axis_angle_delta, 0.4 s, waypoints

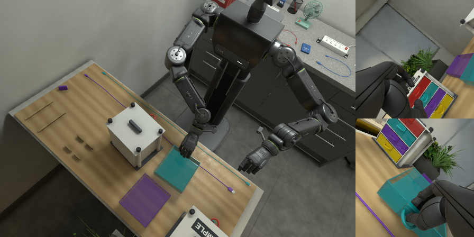R 612 123 69, 25 5 -97, 94 22 26, 4, tips 13 32 104, 18 49 106, 3 48 105, -11 47 102, -23 43 92. L 604 332 257, 51 -3 -86, -81 31 -50, 15, tips 14 -20 90, 14 -59 92, 5 -36 62, -8 -34 55, -18 -33 50. Base. Camera 1008 206 1010, -47 -22 -85, -60 79 14

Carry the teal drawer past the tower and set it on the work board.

right position: 1.4 0.1 -2.0; rotation: -0.03 0.26 -0.96 4.4; gripper: 0.0; thumb: -0.1 3.0 -1.6; index: -0.2 -2.4 -1.3; middle: 0.1 -1.0 -0.5; ring: 0.1 -0.6 -0.2; little: 0.1 -0.1 0.0
left position: 0.0 -0.1 0.0; rotation: 0.92 0.33 0.21 0.4; thumb: 0.0 0.0 0.0; index: 0.0 0.0 0.0; middle: 0.0 0.0 -0.1; ring: 0.0 0.0 -0.2; little: 0.0 0.0 -0.2
base: 0.0 0.1 0.0
